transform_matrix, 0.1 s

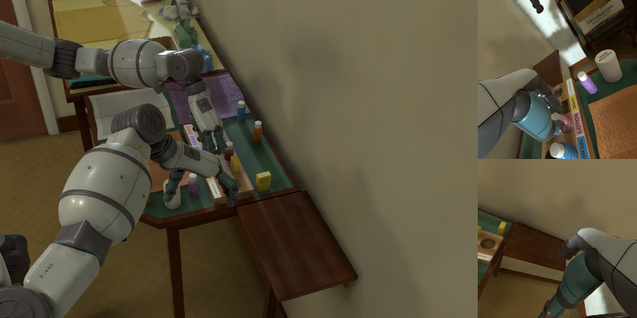R 599 -309 233, 0 0 -100, 96 -28 0, 119, tips 21 -14 152, 30 130 154, 6 130 155. L 717 0 87, 12 -3 -99, -22 97 -6, 13, tips 21 -42 153, 30 -76 154, 6 -76 154. Base. Camera 379 -1128 1134, 26 68 -68, 94 -33 3
right matrix: 0.282 0.959 -0.002 0.599 0.959 -0.282 0.000 -0.309 0.000 -0.001 -1.000 0.233; gripper: 0.119; thumb: 0.021 -0.014 0.152; index: 0.030 0.130 0.154; middle: 0.006 0.130 0.155
left matrix: -0.969 -0.218 0.116 0.717 -0.223 0.974 -0.032 0.000 -0.106 -0.057 -0.993 0.087; gripper: 0.013; thumb: 0.021 -0.042 0.153; index: 0.030 -0.076 0.154; middle: 0.006 -0.076 0.154
base: 0.000 0.000 0.000

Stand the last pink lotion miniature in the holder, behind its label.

left gripper: 0.015; thumb: 0.021 -0.041 0.153; index: 0.030 -0.077 0.154; middle: 0.006 -0.077 0.154
